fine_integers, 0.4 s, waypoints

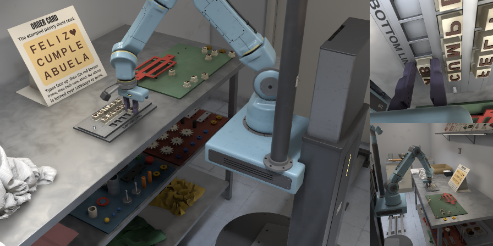R 481 224 882, 0 1 -100, 100 1 0, 23. Base. Camera -457 1304 1739, 46 -70 -55, -84 -54 -1
48059,22432,88233,-22081,-22276,-42,2327,0,0,0

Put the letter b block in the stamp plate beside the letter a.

48100,22429,88489,-22082,-22269,-33,2299,-2,4,0
